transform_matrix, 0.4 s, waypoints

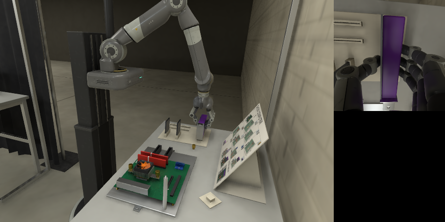R 528 184 93, 3 14 -99, 100 2 3, 32, tips 0 -28 175, 30 27 178, 0 27 178, -30 27 178. Base. Camera 674 -950 566, -29 89 -34, 95 32 3
matrix: -0.022 0.999 0.031 0.528 0.990 0.018 0.138 0.184 0.137 0.034 -0.990 0.093; gripper: 0.032; thumb: 0.000 -0.028 0.175; index: 0.030 0.027 0.178; middle: 0.000 0.027 0.178; ring: -0.030 0.027 0.178
base: 0.000 0.000 0.000

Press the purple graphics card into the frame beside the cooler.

matrix: -0.024 0.999 0.040 0.528 0.990 0.018 0.136 0.182 0.136 0.043 -0.990 0.118; gripper: 0.017; thumb: 0.000 0.001 0.163; index: 0.030 0.010 0.173; middle: 0.000 0.012 0.173; ring: -0.030 0.009 0.173
